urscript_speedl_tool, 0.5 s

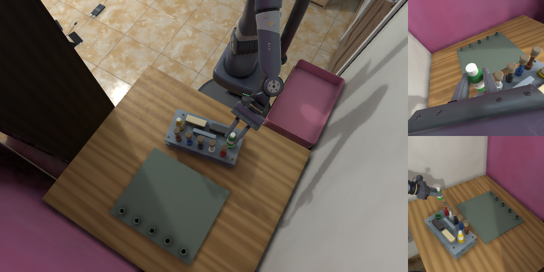R 108 864 310, -56 50 -66, -76 0 64, 29. Base. Camera 1116, 1 94 34, 100 -1 0

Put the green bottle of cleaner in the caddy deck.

speedl(in_tool([-0.182, 0.022, 0.028, -0.02, 0.00, 0.00]), a=5)
rq_move(202)
set_base([0.000, 0.000, 0.000])
